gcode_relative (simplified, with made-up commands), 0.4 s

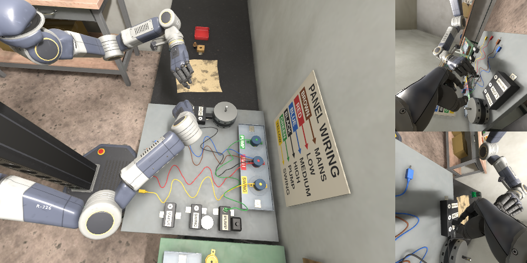R 547 140 103, 41 36 -84, -67 74 -1, 0, tips 16 36 124, 16 58 126, 7 45 63, -10 43 56, -22 42 51. L 531 260 171, 53 -34 -78, 14 94 -31, 10, tips 15 -29 124, 15 -65 126, 7 -44 74, -10 -41 66, -21 -39 59. Base. Camera 577 -251 752, 0 46 -89, 100 5 3

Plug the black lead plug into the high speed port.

T1 G91 G1 X29.4 Y32.2 Z-14.7 A11.5 B-12.2 C-1.8 S0.0
T2 G91 G1 X0.0 Y0.0 Z0.0 A0.0 B0.0 C0.0 S10.6
